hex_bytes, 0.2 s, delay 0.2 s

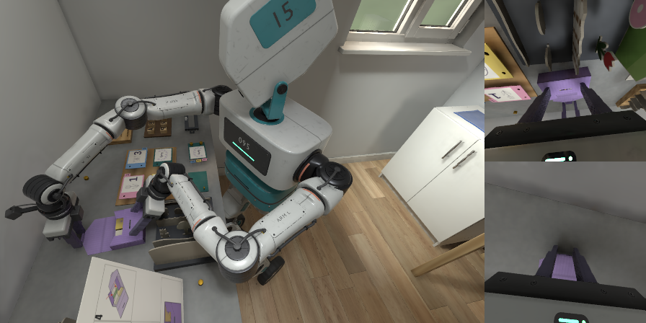R -475 736 311, -11 99 -3, -28 0 96, 38. L -303 700 362, -56 81 -16, 27 0 -96, 76. Base. Camera 1569, 6 72 69, 100 -9 0

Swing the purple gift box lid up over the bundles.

837801819800800800B3F800800800800800800677800800800
